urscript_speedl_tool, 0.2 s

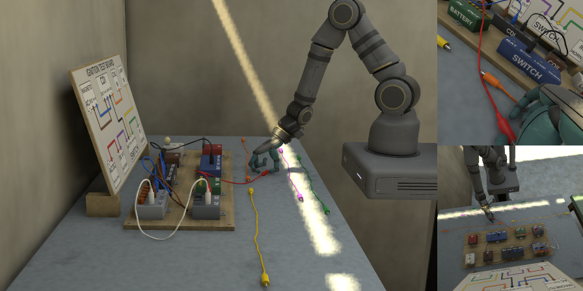R 142 467 1430, 0 98 -20, -100 0 1, 15, tips 15 19 91, 15 57 91, 5 37 56. Base. Camera 470, 0 26 97, 100 -1 0

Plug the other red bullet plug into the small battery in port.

speedl(in_tool([0.008, 0.002, -0.056, 0.00, 0.00, 0.00]), a=5)
rq_move(201)
set_thumb([-0.001, 0.009, 0.001])
set_index([0.000, 0.000, 0.000])
set_middle([0.000, 0.000, 0.010])
set_base([0.000, 0.000, 0.00])
